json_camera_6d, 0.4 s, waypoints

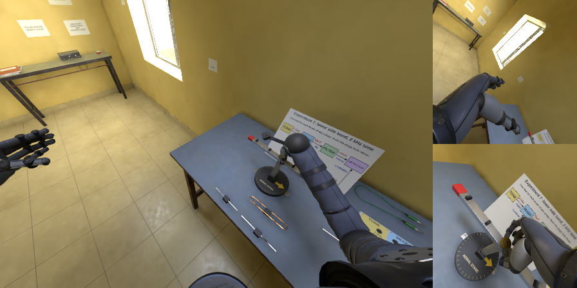R 296 67 721, -1 70 72, 50 -62 61, 10, tips 13 30 106, 19 64 107, 7 45 63, -10 42 56, -22 42 51. L -394 6 363, 79 -35 50, 61 54 -59, 96, tips 15 12 123, 21 -106 124, 4 -106 125, -13 -107 122, -28 -104 102. Base. Head -12 45. Camera 754, 0 -70 -71
{"right": {"position": [0.296, 0.067, 0.721], "rotation": [-0.867, -0.361, 0.343, 0.498, -0.618, 0.609], "gripper": 0.010, "thumb": [0.013, 0.030, 0.106], "index": [0.019, 0.064, 0.107], "middle": [0.007, 0.045, 0.063], "ring": [-0.010, 0.042, 0.056], "little": [-0.022, 0.042, 0.051]}, "left": {"position": [-0.394, 0.006, 0.363], "rotation": [0.064, -0.767, -0.638, 0.606, 0.538, -0.586], "gripper": 0.096, "thumb": [0.015, 0.012, 0.123], "index": [0.021, -0.106, 0.124], "middle": [0.004, -0.106, 0.125], "ring": [-0.013, -0.107, 0.122], "little": [-0.028, -0.104, 0.102]}, "base": [0.000, 0.000, 0.000], "head": [-0.208, 0.793]}

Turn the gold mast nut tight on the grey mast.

{"right": {"position": [0.297, 0.067, 0.722], "rotation": [-0.849, -0.382, 0.366, 0.529, -0.604, 0.596], "gripper": 0.000, "thumb": [0.023, 0.053, 0.093], "index": [0.022, 0.042, 0.094], "middle": [0.007, 0.045, 0.063], "ring": [-0.011, 0.042, 0.056], "little": [-0.022, 0.042, 0.051]}, "left": {"position": [-0.394, 0.005, 0.363], "rotation": [0.065, -0.767, -0.638, 0.606, 0.538, -0.585], "gripper": 0.096, "thumb": [0.015, 0.012, 0.123], "index": [0.021, -0.106, 0.124], "middle": [0.004, -0.106, 0.125], "ring": [-0.013, -0.107, 0.122], "little": [-0.028, -0.104, 0.102]}, "base": [0.000, 0.000, 0.000], "head": [-0.208, 0.793]}
